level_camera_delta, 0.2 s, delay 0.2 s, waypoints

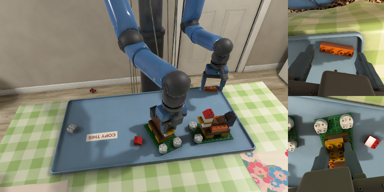R 68 562 415, -4 100 8, -90 0 -43, 31. L 318 637 714, 0 100 0, 99 0 -15, 79. Base. Camera 674, -3 69 72, 100 4 0

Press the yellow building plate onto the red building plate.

R500514500500500500469 L501506499499500500500 B501500500
